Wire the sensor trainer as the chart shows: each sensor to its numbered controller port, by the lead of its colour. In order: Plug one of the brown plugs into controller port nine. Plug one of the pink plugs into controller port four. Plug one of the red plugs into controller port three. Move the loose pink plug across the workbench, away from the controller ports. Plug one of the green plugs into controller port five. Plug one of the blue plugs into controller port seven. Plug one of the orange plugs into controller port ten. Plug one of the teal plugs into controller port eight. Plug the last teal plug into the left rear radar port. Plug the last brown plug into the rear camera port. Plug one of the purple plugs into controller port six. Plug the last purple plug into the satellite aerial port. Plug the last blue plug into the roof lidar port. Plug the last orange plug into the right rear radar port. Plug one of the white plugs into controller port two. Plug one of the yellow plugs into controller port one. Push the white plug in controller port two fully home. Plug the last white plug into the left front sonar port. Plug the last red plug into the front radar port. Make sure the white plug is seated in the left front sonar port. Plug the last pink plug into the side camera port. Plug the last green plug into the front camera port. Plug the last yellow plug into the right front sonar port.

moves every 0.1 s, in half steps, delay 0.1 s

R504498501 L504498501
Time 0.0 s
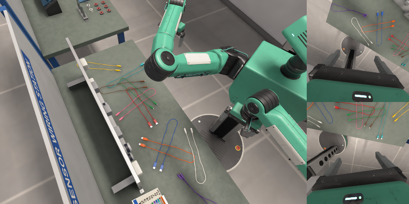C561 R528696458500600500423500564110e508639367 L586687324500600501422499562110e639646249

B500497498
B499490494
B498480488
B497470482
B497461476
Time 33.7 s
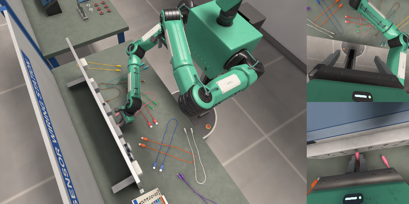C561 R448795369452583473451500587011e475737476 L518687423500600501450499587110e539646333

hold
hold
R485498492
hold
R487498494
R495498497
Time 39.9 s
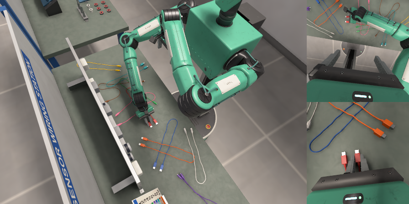C561 R499803374531582452415501447016e464723484 L517687422500600501450499587110e539646333

R491460505500510500500
R482460504500524500500
R477464501500538500500
R470472499498550501500
R467482496498560501500
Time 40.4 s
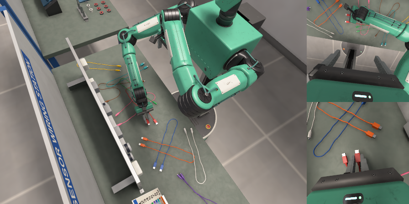C561 R494795375519582446406500467016e463721490 L517687422500600501450499587110e539646333

R464486493500568500500
R461486492500570500500
R461486490500570500500e528546490
R461486492500570500500e528542478
R463488491500570500500e531540466
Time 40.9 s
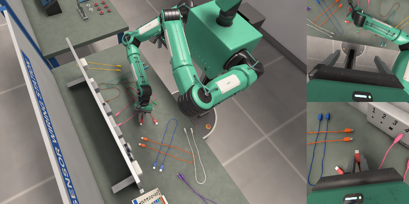C561 R483791373483582445405501530016e470734491 L517687422500600501450499587110e539646333

R463490491501570502500e532536458
R467490490501566502500e533530449
R472496491501562502500e531526447
R470506487501550502500e528518451
R466512482500534500500e521510457
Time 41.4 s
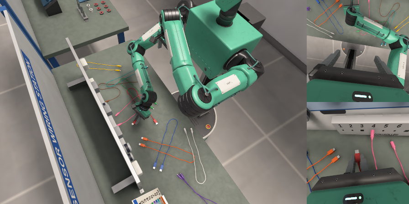C561 R472790370452581467443500582016e478741479 L517687422500600501450499587110e539646333

R461518479500520500500e514502466
R461522477e508498472
R463516479500502500500e503494478
R471508482e500494481
R482504489
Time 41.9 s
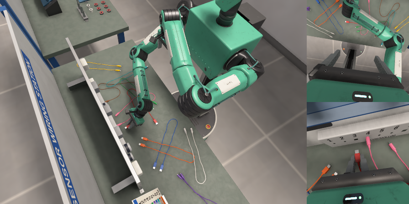C561 R461794364450582471451500587016e480741472 L517687422500600501450499587110e539646333

R492500494
hold
R500498500
hold
hold
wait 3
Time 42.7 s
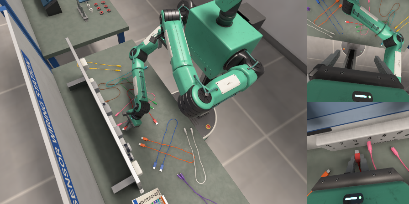C561 R460795363450582471450500587016e480741471 L517687422500600501450499587110e539646333

hold
R493496498
R484496495
R480498492
R482498491
R485496492
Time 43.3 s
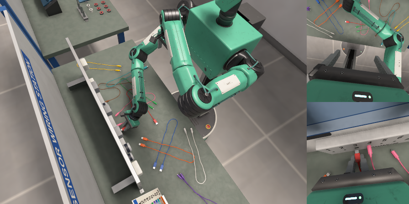C561 R456795362450582471450500587016e480740469 L517687422500600501450499587110e539646333

R487496494
hold
hold
hold
R489498493
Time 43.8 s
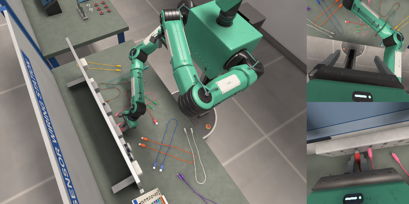C561 R454794361450582471451500587016e480739469 L517687422500600501450499587110e539646333

R482498489
R482498489
R479498488
hold
hold
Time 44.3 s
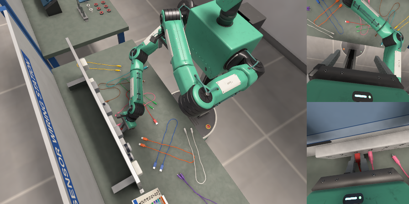C561 R452794360451582472450500587016e480738467 L518687423500600501450499587110e539646333

hold
R495498497
R503498501
R505498503
hold
hold
